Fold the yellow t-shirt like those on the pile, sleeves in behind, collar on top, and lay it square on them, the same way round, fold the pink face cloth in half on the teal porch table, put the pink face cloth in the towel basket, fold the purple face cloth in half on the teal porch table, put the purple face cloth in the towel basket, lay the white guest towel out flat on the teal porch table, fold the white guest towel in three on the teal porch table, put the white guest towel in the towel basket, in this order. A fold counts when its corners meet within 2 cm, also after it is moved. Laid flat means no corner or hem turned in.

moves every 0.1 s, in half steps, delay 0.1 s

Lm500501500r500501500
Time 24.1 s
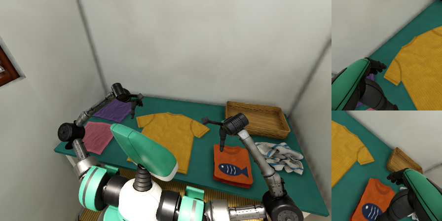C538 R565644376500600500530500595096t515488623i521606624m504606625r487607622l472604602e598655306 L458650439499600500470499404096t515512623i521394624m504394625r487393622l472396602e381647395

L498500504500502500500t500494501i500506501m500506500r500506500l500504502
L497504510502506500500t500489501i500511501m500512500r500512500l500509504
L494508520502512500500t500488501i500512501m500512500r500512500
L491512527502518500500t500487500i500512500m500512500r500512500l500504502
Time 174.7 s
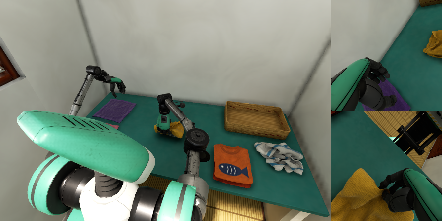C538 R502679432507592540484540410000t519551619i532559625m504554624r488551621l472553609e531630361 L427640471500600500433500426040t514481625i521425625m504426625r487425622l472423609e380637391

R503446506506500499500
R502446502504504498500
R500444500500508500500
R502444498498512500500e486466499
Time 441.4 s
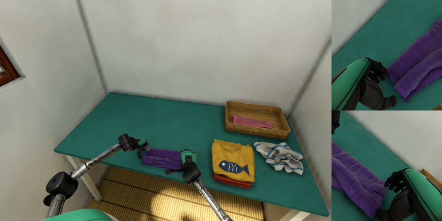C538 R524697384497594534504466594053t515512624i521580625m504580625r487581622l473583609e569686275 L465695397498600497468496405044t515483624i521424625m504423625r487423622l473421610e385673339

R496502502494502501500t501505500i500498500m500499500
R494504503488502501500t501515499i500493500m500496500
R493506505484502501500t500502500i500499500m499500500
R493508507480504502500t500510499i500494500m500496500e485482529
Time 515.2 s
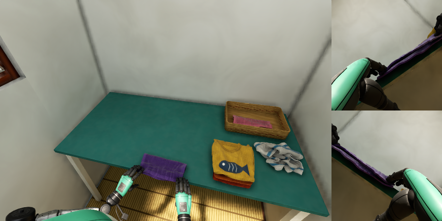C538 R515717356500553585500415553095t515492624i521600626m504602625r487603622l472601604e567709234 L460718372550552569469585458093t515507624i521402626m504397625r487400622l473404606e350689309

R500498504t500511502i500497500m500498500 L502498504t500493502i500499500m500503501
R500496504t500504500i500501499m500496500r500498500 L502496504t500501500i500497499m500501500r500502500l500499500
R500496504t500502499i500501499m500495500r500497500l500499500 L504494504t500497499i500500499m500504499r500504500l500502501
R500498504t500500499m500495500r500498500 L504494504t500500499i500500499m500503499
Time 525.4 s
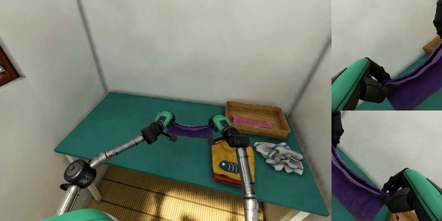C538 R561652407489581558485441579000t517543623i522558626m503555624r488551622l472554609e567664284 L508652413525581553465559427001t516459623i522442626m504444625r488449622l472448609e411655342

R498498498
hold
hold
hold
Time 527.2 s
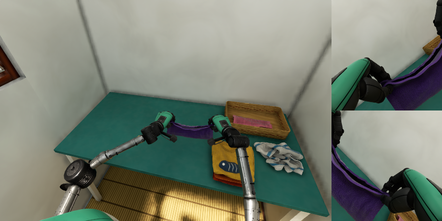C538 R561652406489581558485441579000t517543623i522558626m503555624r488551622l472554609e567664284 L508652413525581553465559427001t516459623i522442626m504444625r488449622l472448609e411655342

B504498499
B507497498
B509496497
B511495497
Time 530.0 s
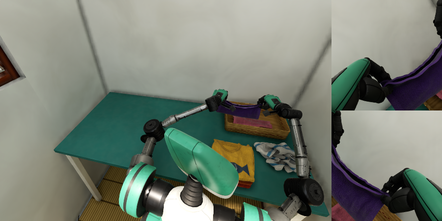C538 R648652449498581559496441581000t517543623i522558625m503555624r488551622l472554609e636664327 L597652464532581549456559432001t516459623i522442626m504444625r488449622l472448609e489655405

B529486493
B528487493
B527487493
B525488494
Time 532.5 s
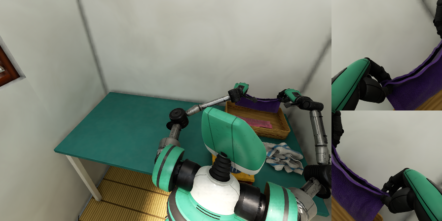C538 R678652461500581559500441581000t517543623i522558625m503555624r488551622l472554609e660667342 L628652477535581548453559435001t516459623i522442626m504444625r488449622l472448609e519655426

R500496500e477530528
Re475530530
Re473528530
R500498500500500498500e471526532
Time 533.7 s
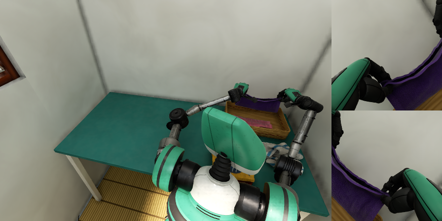C538 R678652462500581559500441581000t517543623i522558625m503555624r488551622l472554609e643678360 L628653478535581548453559435001t516459623i522442626m504444625r488449622l472448609e519656426

R505502514 L505502514
R506504519e506486497 L506504519502500498500
R508506523e513478491 L508506523
R510508525502500500500e511478493 L508508525
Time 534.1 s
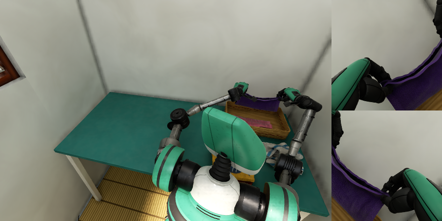C538 R680653466500581559500441581000t517543623i522558625m503555624r488551622l472554609e644675359 L629654482535580548453560435001t516459623i522442626m504444625r488449622l472448609e521656425

R510510523e504480498 L508508525
R508512523502500500500 L508512523502500498500
R508510525504502500500 L508512523
R508512523 L506514523
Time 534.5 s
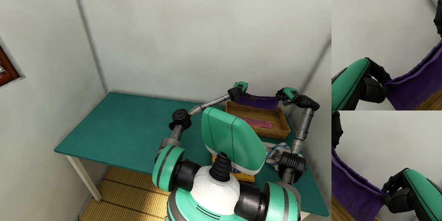C538 R681656470500580560500440580000t517543623i522558625m503555624r488551622l472554609e644670360 L631656487536580549453561435001t516459623i522442626m504444625r488449622l472448609e524657424

R508516521502500498500 L506514521502500498500
R508516519 L506516519
R506520519502500500500 L506520519
R507520517 L504522518
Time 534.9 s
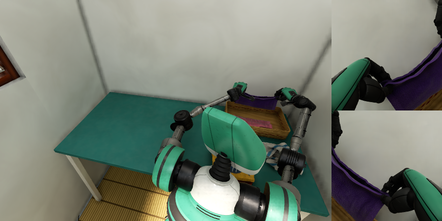C538 R683659475500579561500439579000t517543623i522558625m503555624r488551622l472554609e643665362 L632659492536579550454561436001t516459623i522442626m504444625r488449622l472448609e526659424

R505522514 L505522514
R505522512 L505522512
R505524512 L503524512
R505524511 L503526510
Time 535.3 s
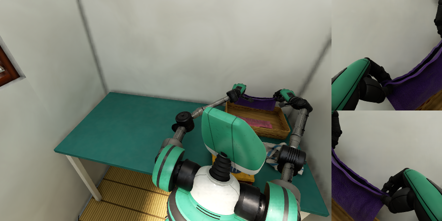C538 R684665478500579562500438579000t517543623i522558625m503555624r488551622l472554609e641660363 L633665495536579550454561436001t516459623i522442626m504444625r488449622l472448609e528661423

R503524508e492456497 L503526508
R502526504 L503526506
R500526502e496492500 L502528504
R500530502498502500500e500514502 L500528502500500502500
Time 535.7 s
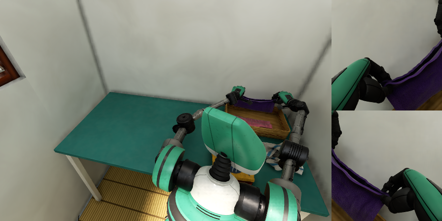C538 R684671480500579562500438579000t517543623i522558625m503555624r488551622l472554609e641655363 L634671497536579550454561436001t516459623i522442626m504444625r488449622l472448609e529664423

R500526500e504530502 L498526498498502502500
R498528496494500499500e504532500 L499526494496502504500
R499526494492498501500e502522498 L497526492493500505500
R497524490490498501500e506536497 L497524488493500505500
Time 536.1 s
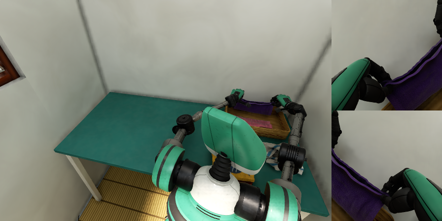C538 R684677480500581559500441581000t517543623i522558625m503555624r488551622l472554609e641661363 L634677497535581548452559435001t516459623i522442626m504444625r488449622l472448609e528665423

R493518485490500499500e509554491 L495520486491500505500
R492518481490500499500e509554487 L494516481491500505500
R490518479490500501500 L492516479493500505500
R490522481488500501500 L492522481491500507500
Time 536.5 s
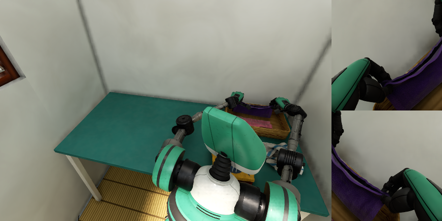C538 R683681476500585553500447585000t517543623i522558625m503555624r488551622l472554609e643671361 L633681493532585543450553432001t516459623i522442626m504444625r488449622l472448609e527667423

R493520483488500501500 L493518483489500509500
R494520481488500501500 L496518480489500509500e498492500
R492516479486500499500 L496516480489500507500
R492516479486498499500 L494516481489500507500
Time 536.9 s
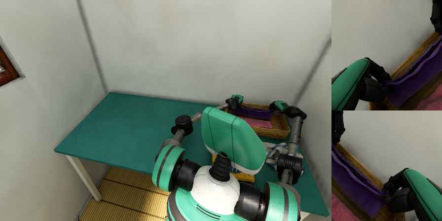C538 R682686472500589545501455589000t517543623i522558625m503555624r488551622l472554609e644676359 L632686489527589537447545428001t516459623i522443626m504444625r488449622l472448609e526666423

R492518481486498501500m501495498 L494518481489500509500
R494520481486500501500 L494518479489500509500
R494518481488500501500 L494518479489500509500
R492518481486500501500 L494518481489500509500
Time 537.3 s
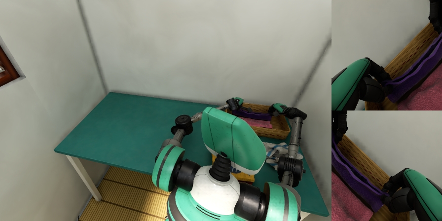C538 R681691468500593536500464593000t517543623i522558625m504555624r488551622l472554609e645678357 L630690484521593529445536425001t516459623i522443626m504444625r488449622l472448609e526666423

R492516481484500501500 L494518479487500509500
R494516481486500501500 L494516481489500507500
R495514484490500499500 L495514484491500505500
R495512488492500499500 L495510489493500505500
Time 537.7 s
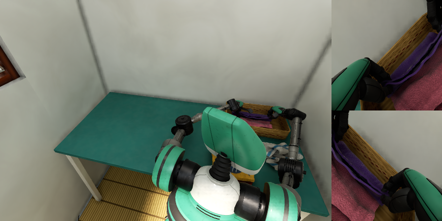C538 R679695464500596526500474596000t517543623i522558625m504555624r488551622l472554609e646680356 L629694480516596522443527422001t516459623i522443626m504444625r488449622l472448609e526667423

R495508491494500499500 L497506492494500503500
R497504494496500502500 L498502496496500504500
L498502498
hold
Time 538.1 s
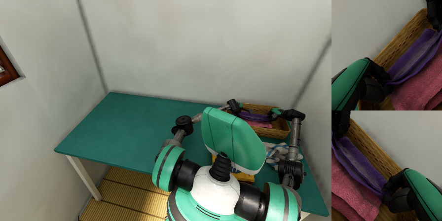C538 R678696462500597523500477597000t517543623i522558625m504555624r488551622l472554609e646680356 L628696479513597518442522421001t516459623i522443626m504444625r488449622l472448609e527667423

hold
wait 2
R498498496494500499500t501519491i498486495 L499498494496500502500t502478490
R497498492486500499500t500512495i498490497m500498499r500502500l500502500 L497498490491498505500t501485494i499511496m501505498r500498500l500498500
R495496488484498499500t499497500i498500499m500505500r500509500l500507500 L497496486487498509500t500501499i499500499m500497500r500492500l501493500
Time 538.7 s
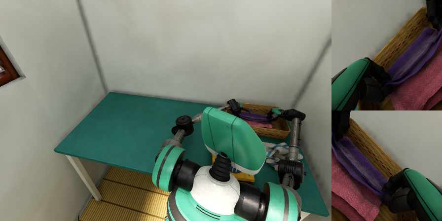C538 R678696461500598520500480598000t517543623i522558625m504555624r488551622l472554609e646678357 L628696478512598516442520421001t516459623i522443626m504444625r488449622l472448609e528666423

R493496485482500498500t498493502i499501500m500504501r500508500 L495496484487500511500t499505501i499499500m500498500l500493500
R495496484482500498500t499486502i500507500m500510501r500509500l500508500 L495496484487500511500t499511501i499493500m500492500r500492499l500490500
R493494483486500501500t499490501i500503500m500505501r500503500l501504500 L495496484487500509500t499508501i500497500m500496500r500496500l500495500
R493496483488500501500t500490500i500507500m500507500r500507500l501508500 L495494484489500507500t500510500i500493499m500493500r500492500l500492500
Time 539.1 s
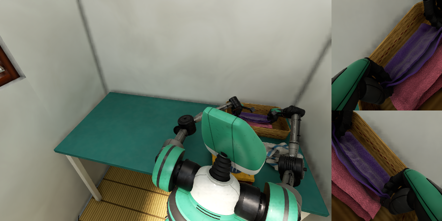C538 R677696457500600506500494600017t515531625i521563625m504563625r488562622l472563609e645674358 L627696474504600505442507419016t515468624i521438626m504438625r488440621l472437609e531664421

R495494486490500499500t500499500i500501500m501500500r500502500l500503500 L495494486493500505500t500502500i500499500m500499500r500496500l500497500
R495494488492500499500t500495500i500506500m500505500r500507500l500507500 L495494486495500506500t500505500i500494500m500494500r500492500l500493500
R495494489494500499500t500498500i500502500m500502500r500503500l500503500 L495494488496500504500t500502500i500498500m500498500r500497500l500497500
R497490490t500493500i500507500m500508500r500508500l500508500 L497490490t500507500i500492500m500492500r500492500l500492500
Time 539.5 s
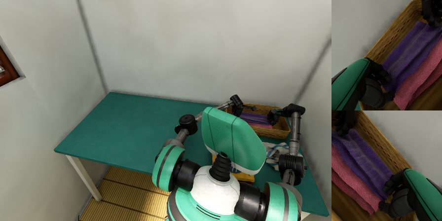C538 R676695455501600500500500600025t515527625i521567625m504567625r488567622l472569609e645673358 L625695471501600501442501419024t515473624i521434625m504433625r488433621l472431609e532663421

R497486492t500493500i500507500m500507500r500507500l500507500 L499486492t500507500i500493500m500493500r500493500l500493500
R497478494 L498476496l500494500
R498470496 L498468498
R500460498504500500500 L498460498502500498500
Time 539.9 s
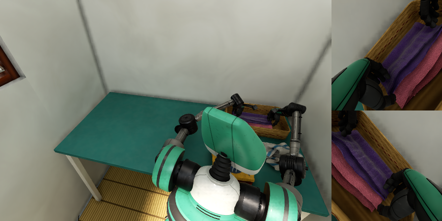C538 R676690453501600500500500600039t515520625i521574625m504574625r487574622l473576609e646672358 L625690470501600501442501419039t515480624i521426625m504426625r488425622l472424609e532661421

R498458498508500501500 L498460496504500496500e492480503
R500470498 L498472498504500496500
hold
hold
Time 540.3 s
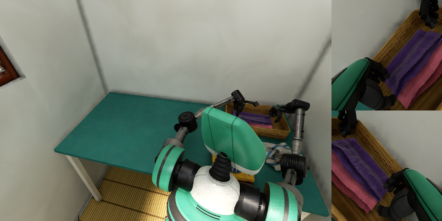C538 R676684453500600503500497600040t515520625i521574625m504574625r487575622l473577609e646671358 L625685469502600503442504419039t515480624i521426625m504426625r488425622l472423609e531659422

hold
R498492500 L500490500
R498480498498500500500 L500480498500500502500
R498470496498502500500 L498470496498502502500
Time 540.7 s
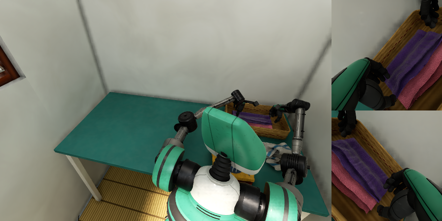C538 R676684453500600503500497600040t515520625i521574625m504574625r487575622l473577609e646669358 L625683469502600503442504419039t515480624i521426625m504426625r488425622l472423609e532658421

R499462492498502500500 L499462492498502502500
R499456486496502500500 L497454490498500504500
R500448482496502500500 L495448484496500504500
R498448476498506502500 L490450479
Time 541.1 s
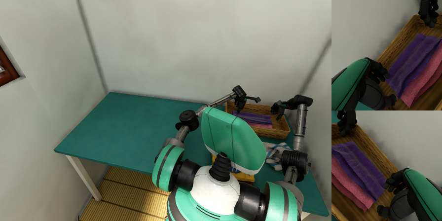C538 R676674450501600500501500600040t515520625i521574625m504574625r487575622l473577609e646664359 L624674467500600500441500419039t515480624i521426625m504426625r488425622l472423609e534653419

R497452470498508500500 L486452475
R497456464500508500500 L483456468
R498462460500508500500 L481460466
R500468460500506500500 L483468468
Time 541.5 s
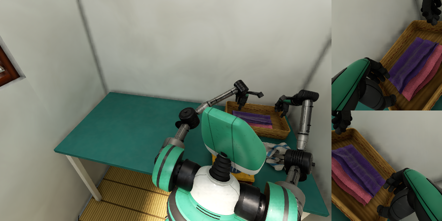C538 R675664443500600500508500600040t515519625i521574625m504574625r487575622l473577609e649664356 L621664461500600500441500419039t515480624i521426625m504426625r488425622l472423609e531649420

R499474466498504500500 L485474470e482486504
R498482474 L486480477
R498486482500502500500 L489484485
L495494491
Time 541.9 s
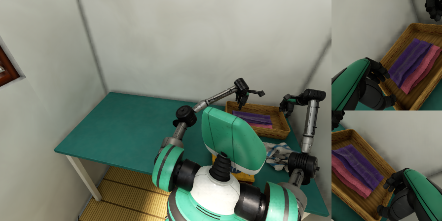C538 R675660438501600500510500600040t515519625i521574625m504574625r487575622l473577609e651665354 L619660456500600500441500419039t515480624i521426625m504426625r488425622l472423609e528647421

R500498498
hold
hold
hold
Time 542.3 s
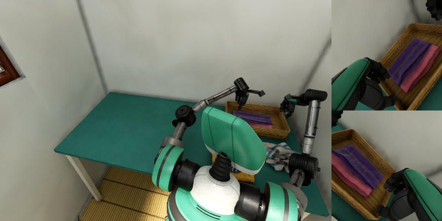C538 R675660437501600500510500599040t515519625i521574625m504574625r487575622l473577609e651665353 L618660455500600500441500419039t515480624i521426625m504426625r488425622l472423609e528647421

hold
B496500500
B486500500
B471500500
B457500500
